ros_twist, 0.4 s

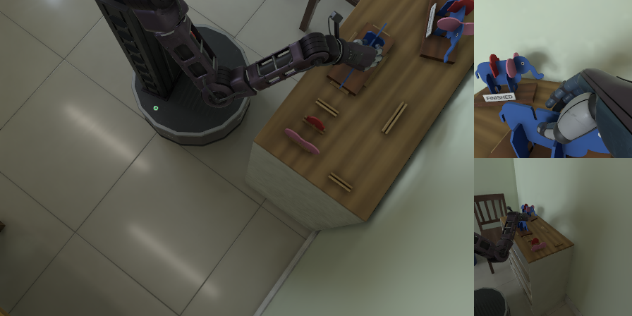R 568 49 926, 20 73 -65, 98 -16 13, 21, tips 12 22 105, 17 56 105, 3 56 105, -11 57 102, -23 58 92. Base. Camera 450 -574 1948, -7 19 -98, 91 41 1

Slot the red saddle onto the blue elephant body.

twist: {linear: {x: -0.005, y: -0.018, z: 0.075}, angular: {x: -0.11, y: -0.06, z: 0.07}}
gripper: {position: 0.021}
thumb: {thumb_x: 0.000, thumb_y: 0.000, thumb_z: 0.000}
index: {index_x: 0.000, index_y: 0.000, index_z: 0.000}
middle: {middle_x: 0.000, middle_y: 0.000, middle_z: 0.000}
ring: {ring_x: 0.000, ring_y: 0.000, ring_z: 0.000}
little: {little_x: 0.000, little_y: 0.000, little_z: 0.000}
cmd_vel: {linear: {x: 0.000, y: 0.000}, angular: {z: 0.000}}
